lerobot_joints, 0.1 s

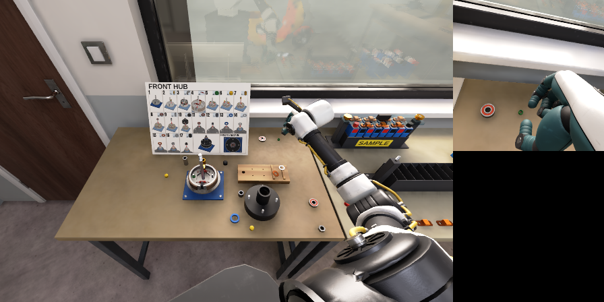R joints 12 48 89 32 -61 58, 522 -541 114, 30 24 -92, 66 -75 2, 9, tips 17 30 106, 18 64 107, 7 43 74, -10 40 66, -22 39 60. Torso joints 400. Base. Head -27 46. Camera 68 -43 653, 61 -31 -73, -45 -89 0
{"j1.pos": 12.4, "j2.pos": 48.4, "j3.pos": 88.9, "j4.pos": 31.6, "j5.pos": -60.7, "j6.pos": 57.9, "grip.pos": 9, "thumb_x.pos": 17.5, "thumb_y.pos": 29.7, "thumb_z.pos": 106.1, "index_x.pos": 18.1, "index_y.pos": 64.1, "index_z.pos": 107.2, "middle_x.pos": 6.5, "middle_y.pos": 43.4, "middle_z.pos": 74.3, "ring_x.pos": -10.0, "ring_y.pos": 40.5, "ring_z.pos": 66.2, "little_x.pos": -21.6, "little_y.pos": 39.2, "little_z.pos": 60.0, "t1.pos": 399.9, "forward.pos": 0.0, "left.pos": 0.0, "turn_left.pos": 0.0, "pan.pos": -27.0, "tilt.pos": 46.1}

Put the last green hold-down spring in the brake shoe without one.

{"j1.pos": 18.5, "j2.pos": 44.2, "j3.pos": 74.6, "j4.pos": 35.9, "j5.pos": -52.7, "j6.pos": 40.0, "grip.pos": 9, "thumb_x.pos": 17.5, "thumb_y.pos": 29.5, "thumb_z.pos": 106.2, "index_x.pos": 18.0, "index_y.pos": 64.2, "index_z.pos": 107.2, "middle_x.pos": 6.5, "middle_y.pos": 43.5, "middle_z.pos": 73.7, "ring_x.pos": -9.4, "ring_y.pos": 40.5, "ring_z.pos": 66.1, "little_x.pos": -21.3, "little_y.pos": 39.2, "little_z.pos": 60.1, "t1.pos": 399.9, "forward.pos": 0.0, "left.pos": 0.0, "turn_left.pos": 0.0, "pan.pos": -27.0, "tilt.pos": 46.1}
